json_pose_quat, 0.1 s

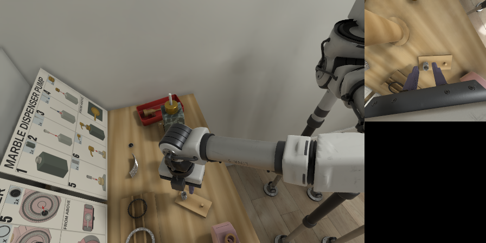R 657 248 65, -1 -1 -100, -98 19 1, 34. Base. Camera 604 512 644, 11 -67 -74, -99 -10 -6
{"arm": {"position": [0.657, 0.248, 0.065], "rotation": [0.007, 0.635, -0.772, 0.000], "gripper": 0.034}, "base": [0.000, 0.000, 0.000]}

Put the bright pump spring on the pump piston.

{"arm": {"position": [0.659, 0.256, 0.046], "rotation": [0.006, 0.635, -0.772, 0.000]}}
